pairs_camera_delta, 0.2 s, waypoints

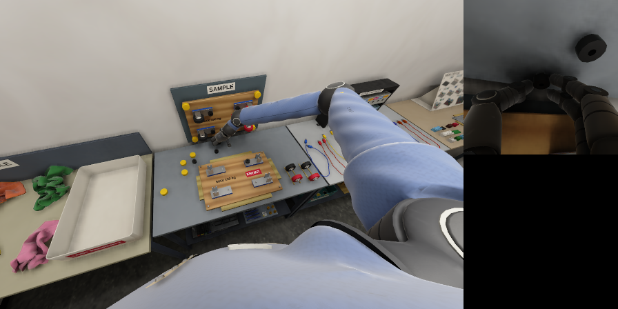R -95 -99 1131, -32 18 93, -86 36 -37, 25, tips 0 -24 176, 15 24 178, -15 23 178. Camera 866, 0 -61 -79

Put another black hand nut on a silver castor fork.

position x=+0 y=-1 z=+0 rotation rx=-0.1 ry=+0.3 rz=+0.4 grip=-14 thumb thumb_x=+0 thumb_y=+9 thumb_z=-2 index index_x=+0 index_y=-7 index_z=-1 middle middle_x=+0 middle_y=-8 middle_z=-2
